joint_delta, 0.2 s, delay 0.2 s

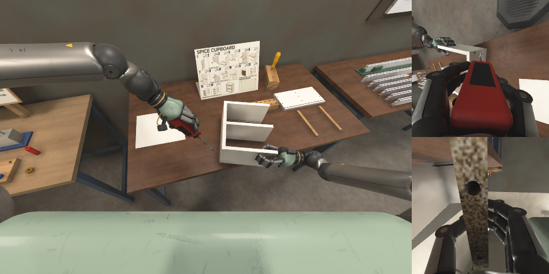R joints 43 62 -105 76 37 70 -26, 426 -248 115, 11 99 -1, -99 11 -1, 9, tips 0 -14 144, 23 14 146, 0 13 146, -23 13 146. L joints 106 46 -111 117 -46 20 69, 462 61 273, -8 -54 -84, 9 83 -55, 35, tips 0 26 144, 23 -26 146, 0 -27 146, -23 12 137. Torso joints 803. Base. Head 0 57. Camera 126 -1 736, 54 0 -84, 0 -100 0

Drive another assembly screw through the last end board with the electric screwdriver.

R481495517489512502509491t500536475i500479490m500479491r500478490 L503483497500519498520485t500464483i500527490m500531486r500500500 B500500500
